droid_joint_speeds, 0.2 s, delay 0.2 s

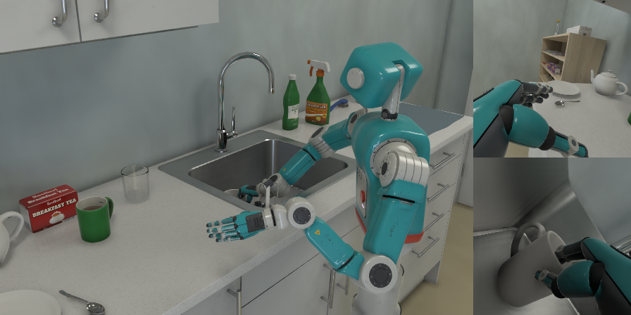R joints 34 59 -72 81 -18 -48 116, 377 -343 77, 35 -22 -91, 77 -49 41, 0, tips 12 25 81, 15 36 82, 5 33 82, -8 33 80, -17 41 72. L joints 19 26 3 123 11 -58 83, 429 207 331, 79 -48 -39, -58 -78 -21, 63, tips 10 8 81, 14 -69 82, 3 -70 83, -8 -70 80, -19 -69 68. Torso joints 401. Camera 408 1091 857, -1 -92 -39, -100 1 0

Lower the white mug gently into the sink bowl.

[0.01, 0.00, 0.00, 0.00, 0.01, 0.00, -0.01, 0.99, 0.011, -0.084, 0.036, 0.009, 0.051, 0.020, 0.010, 0.027, 0.010, -0.002, 0.023, 0.005, -0.006, 0.012, 0.000, 0.00, 0.00, 0.00, 0.00, 0.00, 0.00, 0.00, 0.00, 0.000, 0.000, 0.000, 0.000, 0.000, 0.000, 0.000, 0.000, 0.000, 0.000, 0.000, 0.000, 0.000, 0.000, 0.000, 0.000]
